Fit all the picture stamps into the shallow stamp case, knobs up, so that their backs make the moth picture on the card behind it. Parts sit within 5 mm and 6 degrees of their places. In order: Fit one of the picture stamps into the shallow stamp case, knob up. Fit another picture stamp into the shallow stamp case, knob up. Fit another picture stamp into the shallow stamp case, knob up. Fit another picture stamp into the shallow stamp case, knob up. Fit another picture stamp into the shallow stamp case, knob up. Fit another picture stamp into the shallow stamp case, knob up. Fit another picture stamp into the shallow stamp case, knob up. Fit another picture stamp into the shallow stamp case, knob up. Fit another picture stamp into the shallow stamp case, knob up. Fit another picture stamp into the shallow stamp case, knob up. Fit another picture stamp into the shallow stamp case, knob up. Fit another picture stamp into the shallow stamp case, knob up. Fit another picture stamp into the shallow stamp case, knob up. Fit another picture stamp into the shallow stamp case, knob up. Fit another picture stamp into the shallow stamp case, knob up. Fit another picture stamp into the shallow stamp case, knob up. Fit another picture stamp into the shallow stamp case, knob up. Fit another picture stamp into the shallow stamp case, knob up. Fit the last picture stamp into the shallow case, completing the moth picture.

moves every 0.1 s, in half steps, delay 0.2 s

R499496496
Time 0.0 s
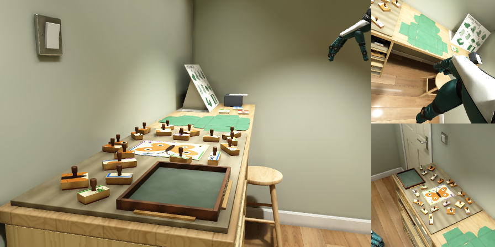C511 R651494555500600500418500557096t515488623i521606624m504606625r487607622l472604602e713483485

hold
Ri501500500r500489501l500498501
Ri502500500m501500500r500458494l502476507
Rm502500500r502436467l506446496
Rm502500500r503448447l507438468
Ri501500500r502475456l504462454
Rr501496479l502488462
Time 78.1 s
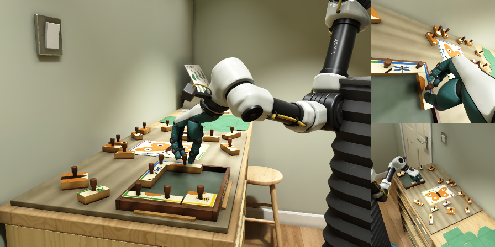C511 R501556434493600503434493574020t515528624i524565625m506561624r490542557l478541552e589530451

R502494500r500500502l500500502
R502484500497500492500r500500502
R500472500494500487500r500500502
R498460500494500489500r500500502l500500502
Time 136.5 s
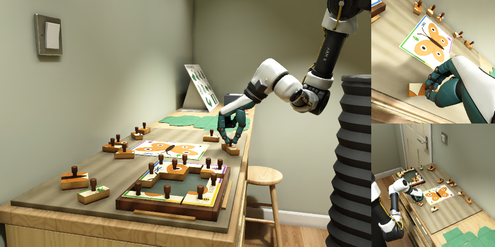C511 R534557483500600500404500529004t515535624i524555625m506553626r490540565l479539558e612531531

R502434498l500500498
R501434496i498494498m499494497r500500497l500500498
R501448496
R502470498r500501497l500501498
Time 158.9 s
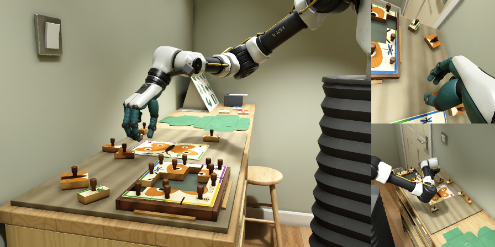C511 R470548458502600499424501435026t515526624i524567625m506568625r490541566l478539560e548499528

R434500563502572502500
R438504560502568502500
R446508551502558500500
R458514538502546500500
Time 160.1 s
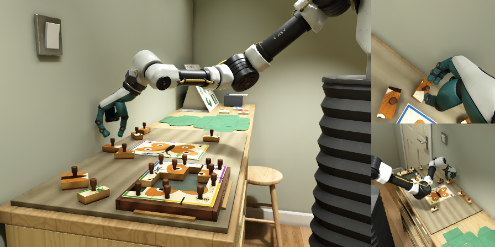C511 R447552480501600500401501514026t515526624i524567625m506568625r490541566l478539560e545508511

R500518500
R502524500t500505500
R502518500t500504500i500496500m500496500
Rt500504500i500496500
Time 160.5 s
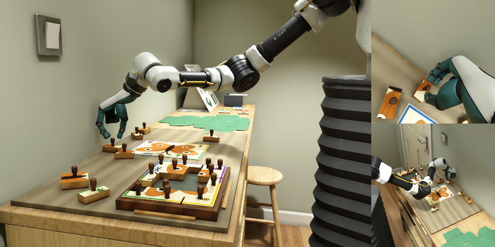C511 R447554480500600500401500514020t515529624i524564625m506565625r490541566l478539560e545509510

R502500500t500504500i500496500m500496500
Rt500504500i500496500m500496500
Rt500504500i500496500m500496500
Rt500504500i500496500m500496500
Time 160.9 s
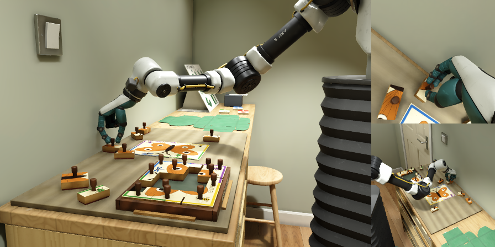C511 R447557480500600500401500514011t515534624i524560625m506561625r490541566l478539560e546510509

Rt500499500i500501500m500496501
Rt500499500i500501500m500496501
R502494500t501505498i499497499m500500499
R502484498t501511497i499494499m500499498r500500497l501500498
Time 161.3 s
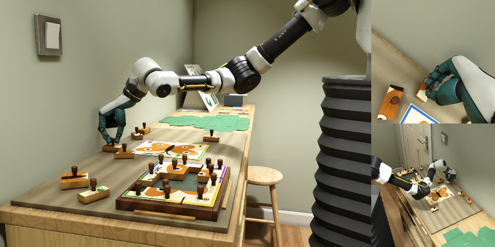C511 R447557480500600500401500514006t515536625i524557626m506557625r490541566l478539560e546510509

R502470498t501508498i499496499m500501498
R504452497m500499499r500500497l501500497
R506440497500498500500t501506498i499495498m500498499r500500497
R514438489500490500500t501507498i499494498m500497499l500500498
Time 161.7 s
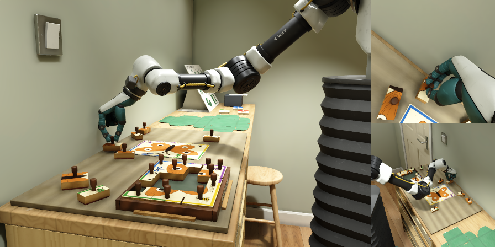C511 R447556480500600500401500514004t515538624i524558626m506556625r490541564l479539559e545509510

R524446477500482498500r500500497l500500498
R540464462498470498500t501508498r500500497l500500498
R552482450498458500500l501501498
R564494437498450500500t502508497r500501497l500501498
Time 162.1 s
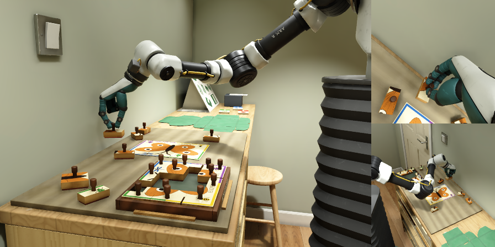C511 R449544477500600500400500508004t514538624i524558626m506556624r490540561l479539555e544504515

R571496430498444498500t502509497i498493498m500497499l500501498
R572496428496444499500t502510496l500501498
R572496428496442501500t502510497i498492497r499501499
R572496428496442501500l500501499
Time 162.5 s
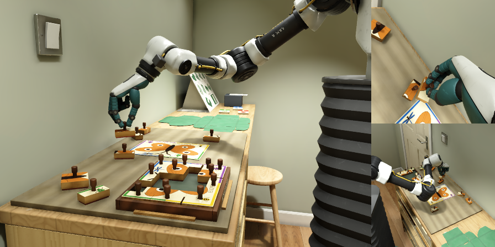C511 R460542466500600499403500476003t515539624i524558626m506556624r490541558l479541553e547501524

R572496426498440500500
R572498428498442500500r500501499
R572498426496442501500
R570498428498442500500
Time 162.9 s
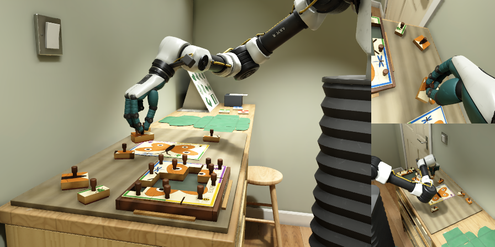C511 R472542454500600498416499445003t514538624i524557626m506555624r490542557l478542551e548500527

R570496428498442500500
R570496426498442500500
R570496428498444500500
R567498433498448502500
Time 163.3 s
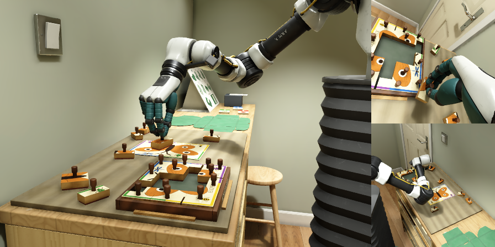C511 R488542439501600497448498414003t514539624i524557626m506555624r490543556l478542551e551507521

R558498441500454502500
R547502455500462502500
R531508468500474500500
R518522485
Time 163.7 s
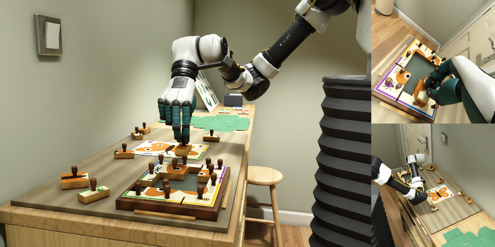C511 R501542426501600496482497402003t514539624i524557626m506555624r490543556l478542551e554516509

R507532495500496500500
R504532499
R502526500
hold
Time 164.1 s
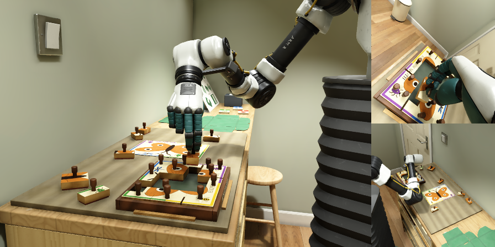C511 R505546422501600497493497400003t514539624i524557626m506555624r490543556l478542551e557521502

hold
R502498500
hold
hold
hold
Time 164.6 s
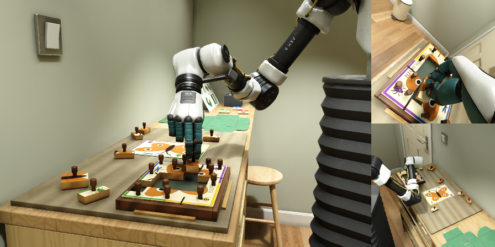C511 R505550422501600497494497400003t514539624i524557626m506555624r490543556l478542551e558522502

hold
R502496498
hold
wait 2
R500498500497508496500
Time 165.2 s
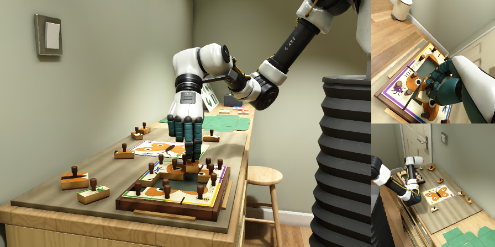C511 R505550422501600497493497400003t514539624i524557626m506555624r490543556l478542551e558522502

R500498502497516494500
R501498504497522492500
R502496502497522494500
R502496500497516496500
hold
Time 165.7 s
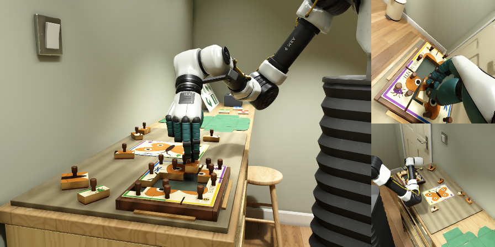C511 R505550422504600495485495401003t514539624i524557626m506555624r490543556l478542551e559522504

hold
hold
hold
R500500500
R500502500
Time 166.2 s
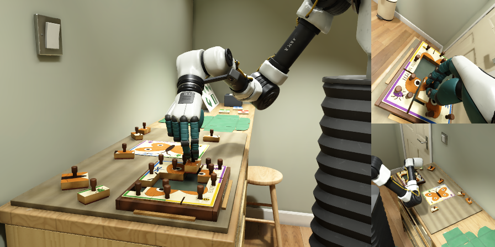C511 R505550422505600493478495403003t514539624i524557626m506555624r490543556l478542551e560522505

R502504500
R504506497
R502506498
R502506500
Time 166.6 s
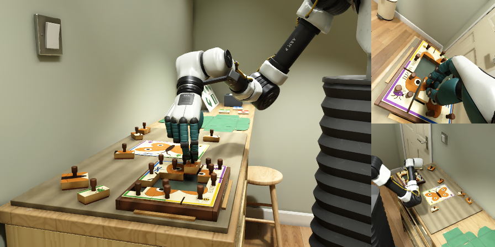C511 R505551422505600493478495403003t514539624i524557626m506555624r490543556l478542551e560522505

R502506500t503510497i498491497
R502508502
R502510502
R503510504
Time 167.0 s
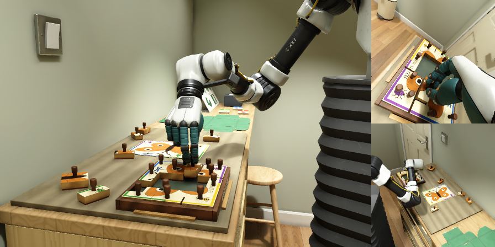C511 R505553422505600493478494403003t515538624i524557626m506555624r490543556l478542551e561523504

R503510504
R502506502
R502502500
hold
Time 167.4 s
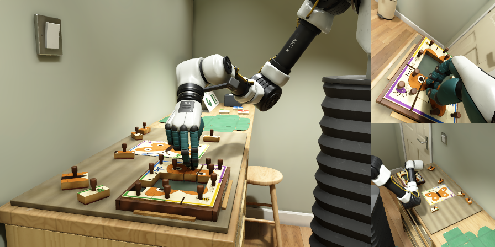C511 R505555423505600493478495403003t515538624i524557626m506555624r490543556l478542551e562523505

hold
Rt502506498i499495498m500499499
Rt500501500i500499500m500499500
Rt500498500i500502500m500502500
Rt500496500i500504500m500504500
Rt500492500i500508500m500509500r500499501l500499501
Rt500489500i500510500m500513501r500497503l500500503
Rt500492500i500506500m500509501r500498506l500499504
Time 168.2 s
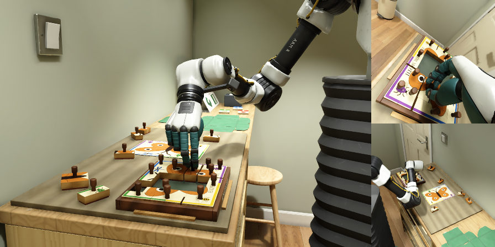C511 R505556423505600493478495403007t515536624i524560626m506557624r490543556l478542551e562523505

Rm500503501
Rr500500503l501498504
Rm500499500r500500502
R502494498r500500502l501499503
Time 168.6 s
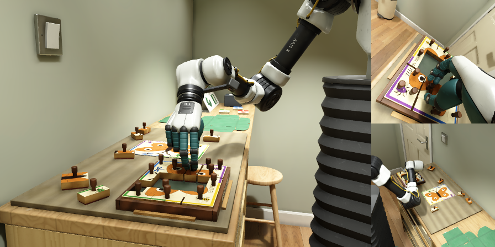C511 R505556423505600493478495403027t514527624i524568626m506568625r490540561l478541555e562523505

R502486500r500500502
R502476500r500500502l500500502
R502466502r500500502
R499464504500504500500
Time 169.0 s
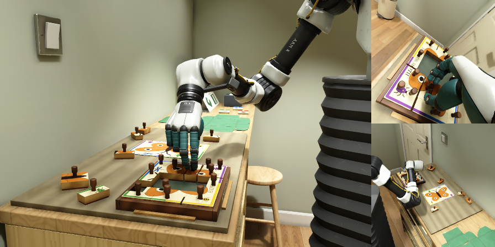C511 R505555423505600493478495403026t514526624i524568626m506567625r490540564l479539558e562523505

R493470516502514500500
R486482533502528500500
R477490553504542499500
R472496568504554499500
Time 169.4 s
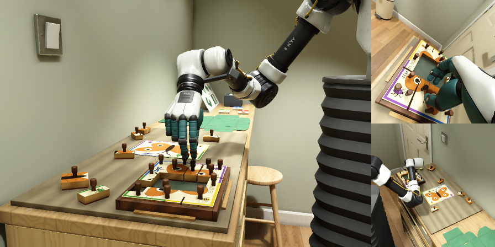C511 R504549424505600493474495404027t514526624i524568626m506567625r490540566l478539560e559520508

R467496577504562499500
R464496582504568499500
R461496584504570501500
R461498584502570502500
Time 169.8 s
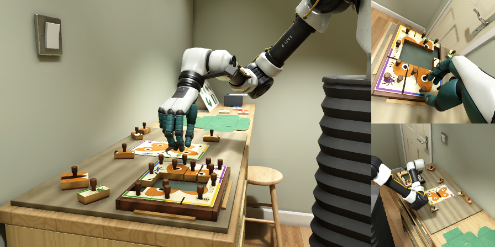C511 R498548437503600495444497418027t514526624i524568626m506567625r490540566l478539560e559513522

R463498584502568502500
R463498584502570502500
R463498584503570504500
R461498584503570504500
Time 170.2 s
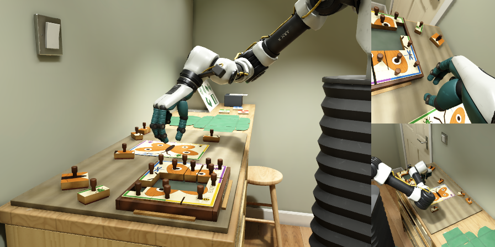C511 R491548452501600495415498447027t514526624i524568626m506567625r490540566l478539560e557501535

R461498584503570504500
R462498582503570504500
R463498584501572504500
R462496582499570504500
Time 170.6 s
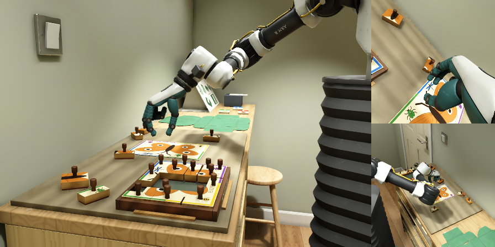C511 R482548471497600497400497496027t514526624i524568626m506567625r490540566l478539560e553491540

R461496584499570504500
R461496584499570504500
R463498584499570504500
R463498586499570504500
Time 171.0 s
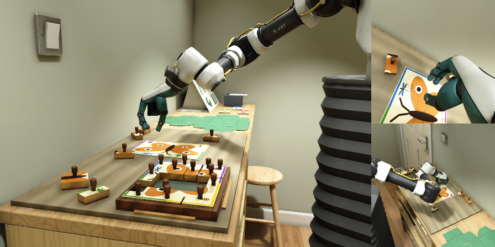C511 R474548487493600499410494543027t514526624i524568626m506567625r490540566l478539560e551489540

R465498584497568505500
R463498584497568505500i500499500
R463500578497564505500
R468504569497556505500
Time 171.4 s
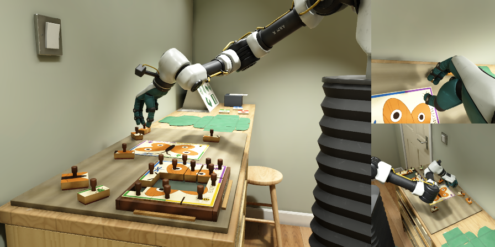C511 R466548505491600501440493579027t514526624i524568626m506567625r490540566l478539560e550494535

R476510555496546503500
R486514537498532502500
R493512520500518502500
R499508506
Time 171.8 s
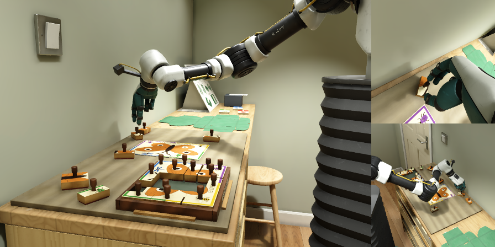C511 R459549518489599502471495596026t514526624i524567626m506567625r490540566l478539560e546499526

hold
hold
R502496500
hold
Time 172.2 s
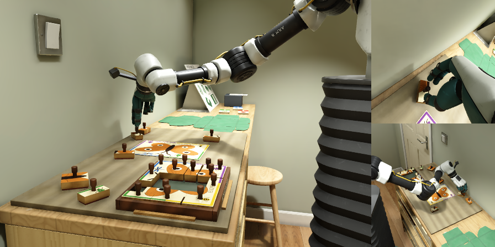C511 R458552521488599503483495598026t514526624i524567626m506567625r490540566l478539560e545501522

Rt501504500i500495500m500496500
R502504500t501505500i500493500m500495500
R504516501i500493499m500495500
R504522501t500504500i500493499m500495500
R504520499t500504500i500494500m500495500
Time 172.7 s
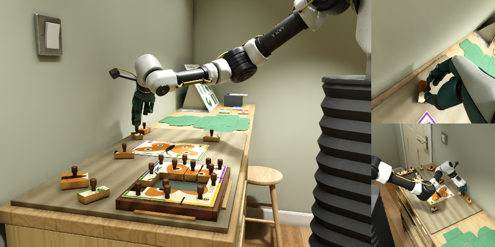C511 R458553522488599503482495598020t515529624i524563626m506564625r490540566l478539560e546502522

R502510498t500504500m500495500
Rt500504500i500495500m500495500
R502496500t500504500i500494500m500495500
Rt499500500i500496500m500499500
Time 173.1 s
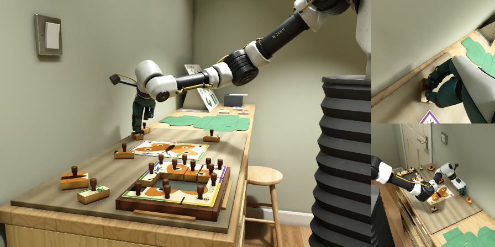C511 R458557522488599503482495598008t515534624i524556626m506558625r490540566l478539560e546504520

Rt500505498i499498498m500498498
Rt501509496i498497497m500496497r500500498l501500497
Rt501509497i499499498r500500497
Ri499498499
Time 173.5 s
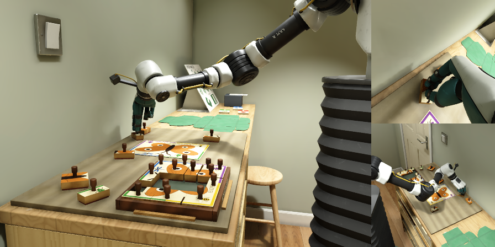C511 R458557522488599503482495598004t515535624i524552626m506556625r490540566l478539560e546504520

R502486500i499496499r500500497l501500497
R502472500r500500497
R502452500m499495498
R504440497500498500500t501508498r500500497l500500498
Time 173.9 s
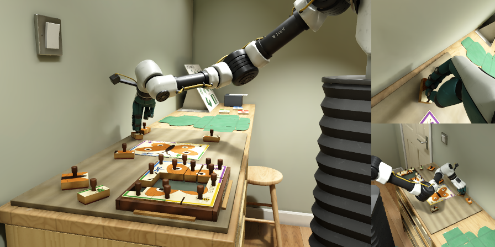C511 R458557522488599503482495598004t515536624i524553625m507556625r490540563l479539556e546504520

R504436487500490500500
R506442477500478500500r500501497l500500498
R509460462500466500500
R511478451500456500500l500501499
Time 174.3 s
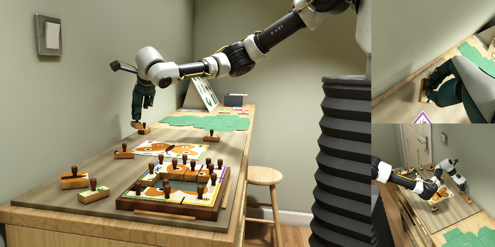C511 R458546520488599503478495597003t515536624i524553625m506556625r490540559l479539553e545497526

R510492455500460498500r499501499l500501499
R508496466498470498500t501509498m500495498
R505496483498486500500t501509497i499496498r500501499l500501499
Rr500502499
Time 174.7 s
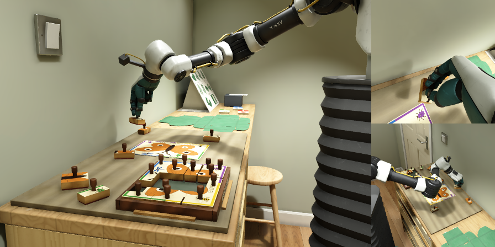C511 R460542513488599500456495590003t515536624i524553625m506556625r490541557l479540552e545487535

Rm500494497l500501499
hold
hold
R502496498 B502501502
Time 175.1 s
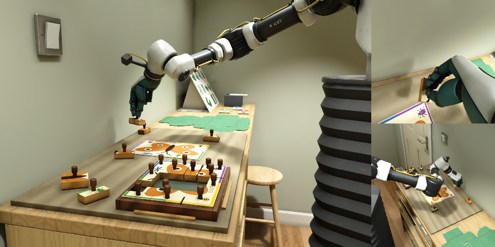C511 R460542511488599498450495587003t515537624i524553625m506556625r490543556l478541551e545484537

B509504512
B521508527
B532513540
B538515547
